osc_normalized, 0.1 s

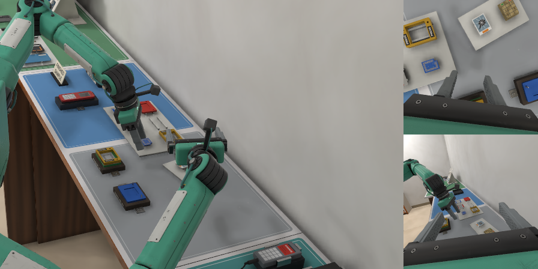R 604 113 262, -7 100 -7, 100 7 5, 110. L 479 385 80, 34 0 -94, -10 -99 -4, 53. Base. Camera 453 -1234 1021, 11 87 -49, 99 -8 8

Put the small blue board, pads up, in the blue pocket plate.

[0.000, 0.000, 0.000, 0.000, 0.000, 0.000, -1.00, 0.021, 0.137, -0.015, -0.004, -0.053, 0.204, 0.03, 0.000, 0.000, 0.000]
